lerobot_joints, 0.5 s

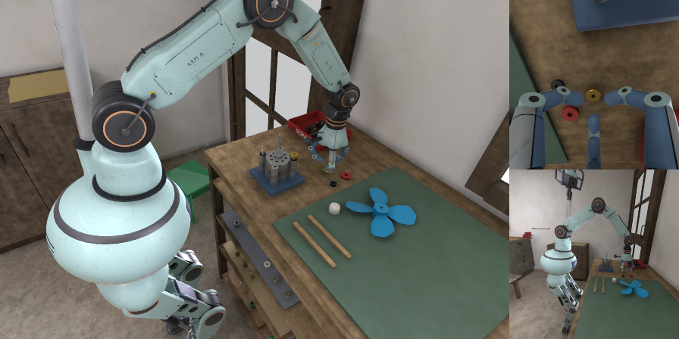R joints 9 44 90 2 38 -63, 531 -89 32, 0 0 -100, 60 80 0, 34, tips 0 -25 132, 22 12 132, -21 12 133. Torso joints 282. Base. Camera -101 -642 666, 42 65 -63, 85 -53 1
{"j1.pos": 9.0, "j2.pos": 44.4, "j3.pos": 89.9, "j4.pos": 1.5, "j5.pos": 38.5, "j6.pos": -63.4, "grip.pos": 24, "thumb_x.pos": 0.0, "thumb_y.pos": -24.8, "thumb_z.pos": 132.4, "index_x.pos": 21.8, "index_y.pos": 12.0, "index_z.pos": 132.2, "middle_x.pos": -21.3, "middle_y.pos": 12.2, "middle_z.pos": 132.7, "t1.pos": 282.3, "forward.pos": 0.0, "left.pos": 0.0, "turn_left.pos": 0.0}

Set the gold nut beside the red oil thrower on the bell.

{"j1.pos": 9.1, "j2.pos": 45.6, "j3.pos": 89.6, "j4.pos": 1.5, "j5.pos": 37.4, "j6.pos": -63.4, "grip.pos": 24, "thumb_x.pos": 0.0, "thumb_y.pos": -25.2, "thumb_z.pos": 131.5, "index_x.pos": 21.9, "index_y.pos": 12.1, "index_z.pos": 132.1, "middle_x.pos": -21.0, "middle_y.pos": 12.4, "middle_z.pos": 132.7, "t1.pos": 282.2, "forward.pos": 0.0, "left.pos": 0.0, "turn_left.pos": 0.0}
